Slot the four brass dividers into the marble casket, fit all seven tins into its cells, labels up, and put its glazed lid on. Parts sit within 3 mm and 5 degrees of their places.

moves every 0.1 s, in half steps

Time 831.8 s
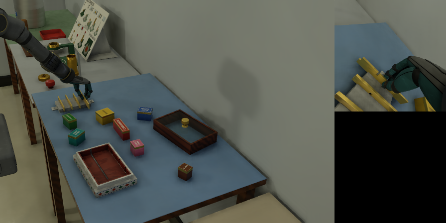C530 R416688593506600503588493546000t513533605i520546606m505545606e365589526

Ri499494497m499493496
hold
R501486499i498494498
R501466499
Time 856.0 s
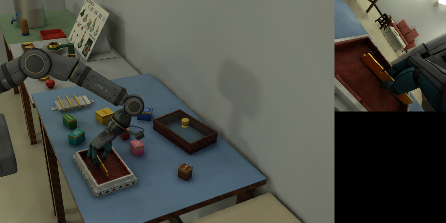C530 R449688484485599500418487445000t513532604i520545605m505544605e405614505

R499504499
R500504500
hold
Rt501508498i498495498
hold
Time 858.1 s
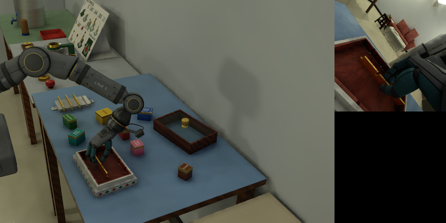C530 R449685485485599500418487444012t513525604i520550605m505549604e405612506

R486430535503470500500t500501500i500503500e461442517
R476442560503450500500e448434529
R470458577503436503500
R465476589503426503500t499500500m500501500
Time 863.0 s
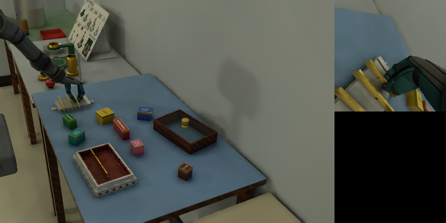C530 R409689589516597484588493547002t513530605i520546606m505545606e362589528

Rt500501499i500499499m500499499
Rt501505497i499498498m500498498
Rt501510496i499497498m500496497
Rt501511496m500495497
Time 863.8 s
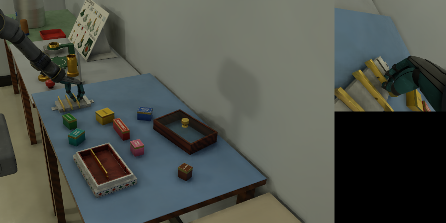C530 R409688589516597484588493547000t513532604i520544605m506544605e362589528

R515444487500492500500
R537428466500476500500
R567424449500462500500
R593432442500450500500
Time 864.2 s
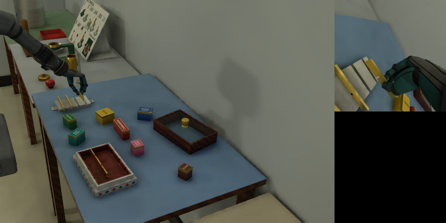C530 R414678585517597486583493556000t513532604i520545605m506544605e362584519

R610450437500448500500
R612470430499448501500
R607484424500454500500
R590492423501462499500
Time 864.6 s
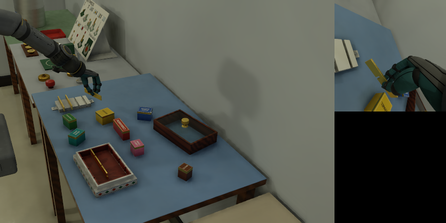C530 R433672573520598491561495579000t513532604i520545605m506544605e367581508

R574496424501468499500
R562498422501470499500
R555496415501470499500e562520387
R550494406501470499500
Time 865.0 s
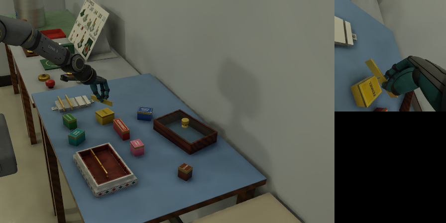C530 R443673560521598495547494588000t513532604i520545605m506544605e378583493

R544494394501468499500
R538496379500464500500
R527494364501460499500
R512494353501456499500
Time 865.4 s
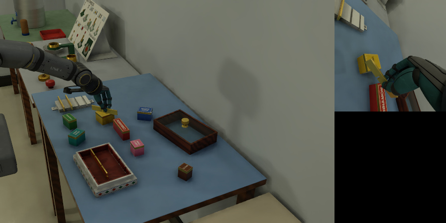C530 R448672541522598499528494596000t513532604i520545605m506544605e384591468

R498494350501452499500
R484496349501448499500
R481498352500444500500
R495502353500440500500
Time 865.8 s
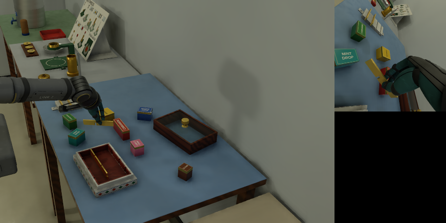C530 R446671520522597506504493600000t513532604i520545605m506544605e379607443

R514506355499438501500
R535510357499438501500
R546516363497440503500
R551528375497444503500
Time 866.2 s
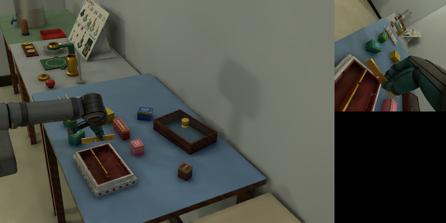C530 R451672494519597514466493594000t513532604i520545605m506544605e379621436

R546542393497452503500
R533552424497466503500
R521550451497478503500i499497499m499495498
R509536478
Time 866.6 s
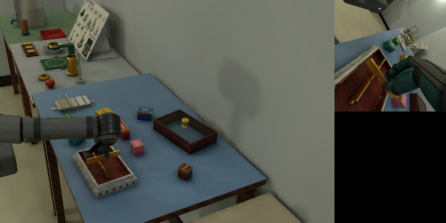C530 R456679481516597518449492586000t513532604i520545605m505544605e387629439

hold
hold
R500502500
hold
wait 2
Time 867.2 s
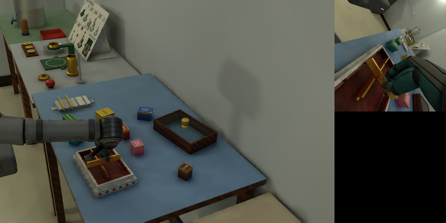C530 R456681481515597517448493585000t513532604i520545605m505544605e389630440

hold
R500500503
hold
hold
R499498501
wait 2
R501500501499494501500
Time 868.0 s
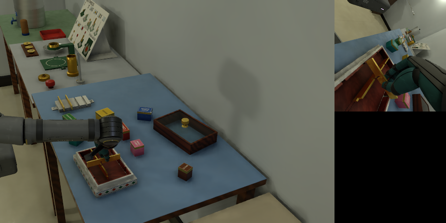C530 R456681481515597517448493585000t513532604i520545605m505544605e389629440

R501502501497486503500t499509497
R501504504496482501500
R501504504496484501500
R500506503
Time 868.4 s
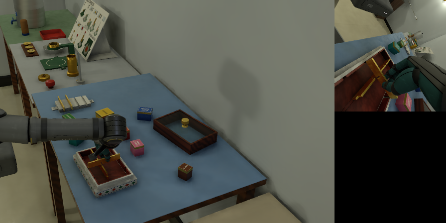C530 R456682481513598516442494581000t513532604i520545605m505544605e391630442

R500508500499494501500
R500510500
R500512500
hold
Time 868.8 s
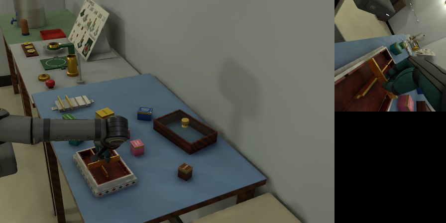C530 R456683481512598516440494580000t513532604i520545605m505544605e392630443

hold
hold
hold
R501506501
R500512500
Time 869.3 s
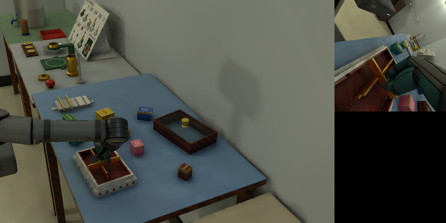C530 R456684481512598516440494580000t513532604i520545605m505544605e392631443

R500518500
R500520500
R500516500
hold
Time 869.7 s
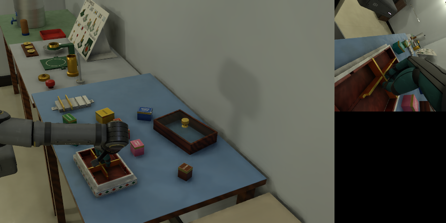C530 R456687481512598516440494579000t513532604i520545605m505544605e392632443

hold
hold
Rt500505499i500498500m500497499
Rt501500500i501500500m500499500
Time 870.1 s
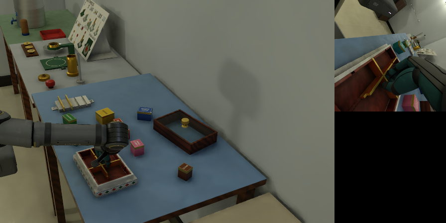C530 R456687481512598516440494580000t512532604i520546605m505544605e392632443

Rt500499500i500501500m500501500
Rt500498500i500502500m500502500
Rt500498500i500503500m500503500
Rt500497500i500503500m500503500
Rt500498500i500504500
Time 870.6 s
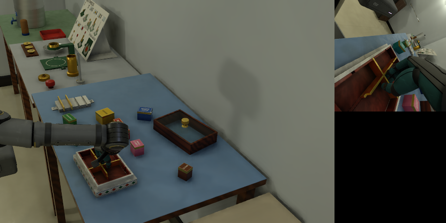C530 R456688481512598516440494580006t513529604i520548605m505547605e392632443

Rt500500499
Rt500501500i500503500
Ri500503500
R501488501t500499500i500503500m500502500e499504499
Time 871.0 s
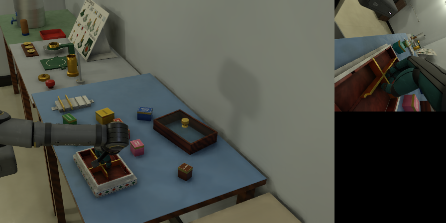C530 R456688481512598516440494580008t513529604i520551605m505548605e392632443

R500468500
R491448517500508500500m500502500
R474438543500520500500t500498501m500503500
R453444579500538500500m500503500
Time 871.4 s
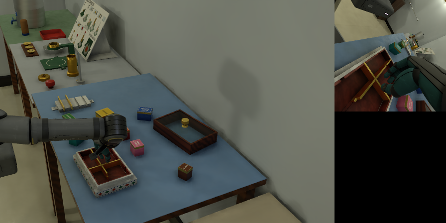C530 R455681483513598515443494582012t513528604i520553605m505551605e390630441

R431460609500554500500
R426476630501566499500t500499500
R433488643503572500500e440432487
R461494653503574500500e475426517
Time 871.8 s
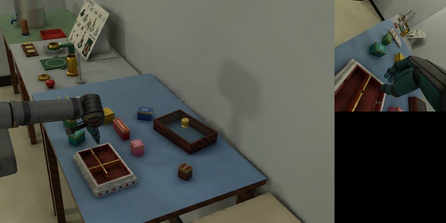C530 R446676499517598510468496595014t512526604i520553605m505553605e379619437

R497498657504572499500e516416556
R521498662504568499500e543404594
R529498666504562499500
R516498669503558497500
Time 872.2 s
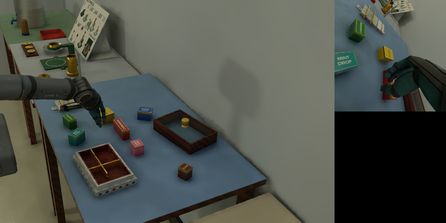C530 R445676524520598503507495600014t512526604i520553605m505553605e384604449

R498498670503552497500
R482494658502546496500
R470490633502538496500
R464488612503532494500
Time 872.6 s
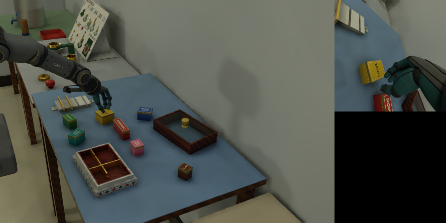C530 R444677553519598497537496593015t512526604i520553605m505553605e385588480

R459490597503528494500e436460637
R455490584503524497500e432474619
R451492574503522497500e427482604
R450492567501522499500e427488592
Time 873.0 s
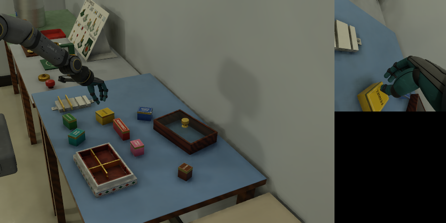C530 R438676566520598495549495587015t512526604i520553605m505553605e375582501

R445494564501522499500e426494582
R436496561501524499500e425498572
R428496560501526499500e425502560
R418498559501528499500
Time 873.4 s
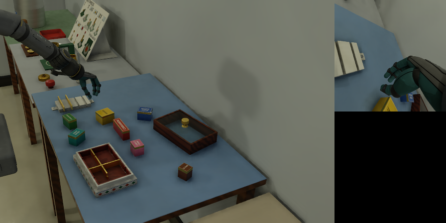C530 R427676578519598492561494579015t512526604i520553605m505553605e363581514

R397500553500536497500
R373504545499546499500
R368512518499548499500
R379520489501544499500
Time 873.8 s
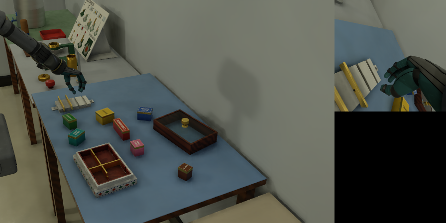C530 R411676585518598488575494566015t512526604i520553605m505553605e352582519

R408530473501536499500
R435536476500528500500
R462530486500520500500
hold
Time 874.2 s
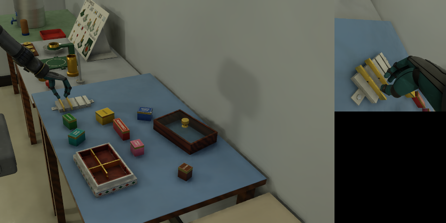C530 R395682582516598485587493548015t512526604i520553605m505553605e347583520

hold
hold
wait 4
R503500497
hold
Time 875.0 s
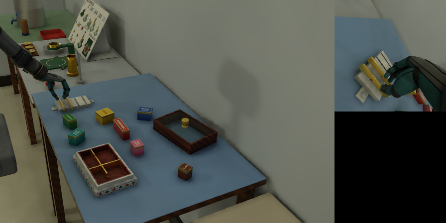C530 R395683581516598485588493546015t512526604i520553605m505553605e347583521

hold
hold
R501512499
R501524499
R501532499
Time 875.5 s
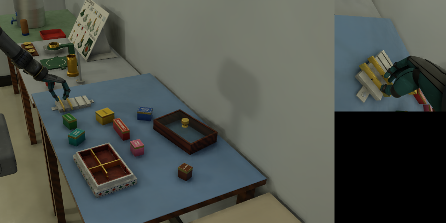C530 R395684581516598485588493546015t512526604i520553605m505553605e347583522

R501532499t500503500i500499500m500497500
R501524499t500505500i500496500m500495500
R501514499m500495500
Rt500504500i500496500m500495500
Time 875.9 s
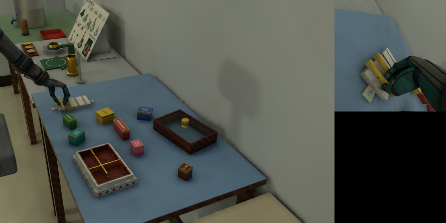C530 R395689581516598485588493546007t512530604i520550605m505549605e346585525

Rt500504500i500496500m500495500
Rt500504500i500496500m500495500
Rt501500500i500496500m500499499
Rt500499500i500495500m500500499
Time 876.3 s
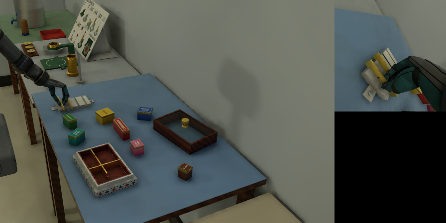C530 R395689581516598485588493546002t513531605i520546605m505545606e346585525

Rt500503499i500499500m500497499
Rt501509498i499499499m500495499
Rt501513496i499497498m500494498
Rt501514495i499496498m499493497
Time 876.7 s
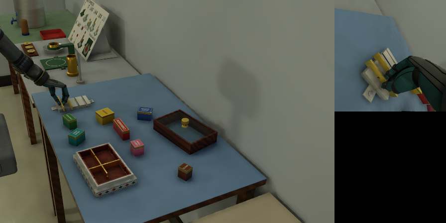C530 R395689581516598485588493546000t513532605i520545605m506545606e346585525

Ri499495498m499492496
R501488499
R501468499t501512496
R511444503500496500500
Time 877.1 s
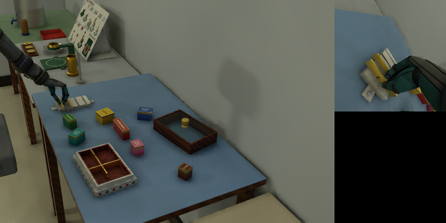C530 R395687581516598485588493547000t513533604i520545605m506545606e346585524

R529424514500486500500
R558422522500474500500
R588438528500464500500
R611458518500456500500
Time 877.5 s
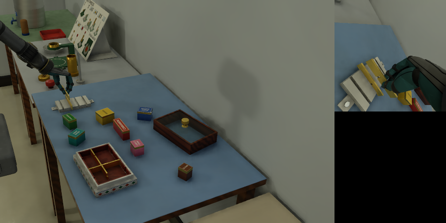C530 R400677584517598486584493554000t513533605i520545605m506544606e350581518

R625474494500454500500
R623482472500454500500
R611488453500460500500
R597490446501466499500
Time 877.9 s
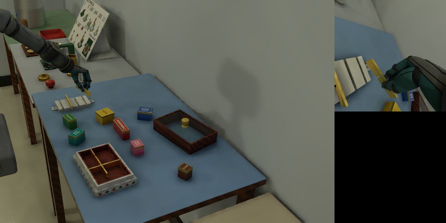C530 R421673582519598490566494575000t513533605i520545605m506544606e359581515

R583492443501470499500
R572496440501474499500
R564496436500476500500
R560498432500476500500e566508418
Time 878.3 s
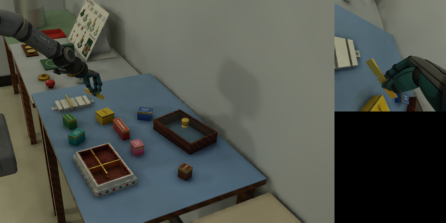C530 R433672573521598494553494585000t513533605i520545605m506544606e370581505

R556498425500476500500
R553496419503476500500
R548496407503472500500
R546496390503468500500e549540355
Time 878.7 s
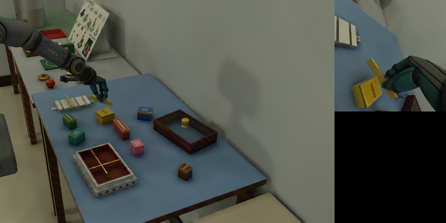C530 R441673562521598496543494590000t513533605i520545605m506544606e380584489

R540494374501464499500e534552342
R527494364501460499500e514564338
R512494359501456499500
R494496357500452500500
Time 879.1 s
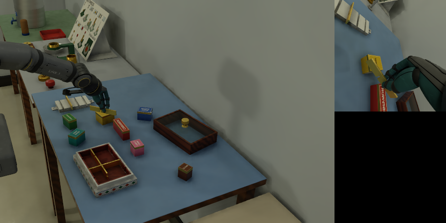C530 R446672540522598502520493598000t513533605i520545605m506544606e383593463

R479498359500448500500
R465500361500444500500
R471502364499438501500
R493506365499434501500
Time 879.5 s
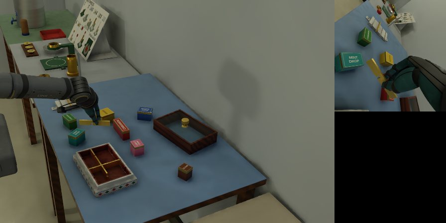C530 R442671517521597509490493599000t513533605i520545605m506544606e377605443

R520516373499434501500
R541532384499438501500
R542546407497450503500
R535554435497464503500
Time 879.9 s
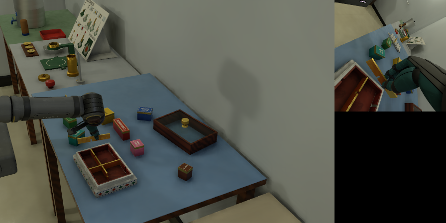C530 R445674500518597516460493591000t513533605i520545605m506544606e381617439

R522548461497478503500
R511534482
Rt500512496m499492496
hold
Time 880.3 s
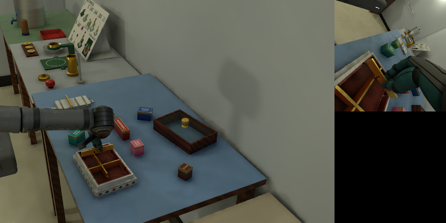C530 R449681493515597517449493585000t513533605i520545605m506544606e385622440

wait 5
R499498501
hold
hold
hold
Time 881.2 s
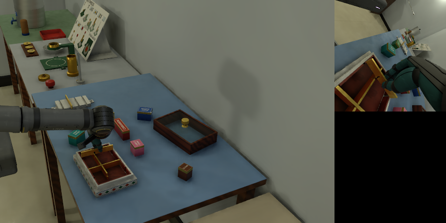C530 R449681493515598517449493585000t513533605i520545605m506544606e385622440

R500500503497494500500
R500502503496490498500
R498502504494486497500
R498504504494488497500
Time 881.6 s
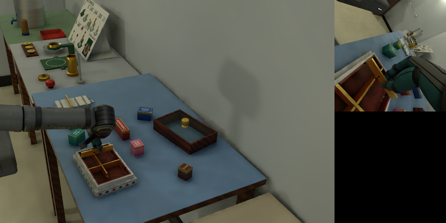C530 R449681493515598516445495583000t513533605i520545605m506544606e386622441

R500506503
R500508503
R501510501
R501512501500498500500i499496499m499491495
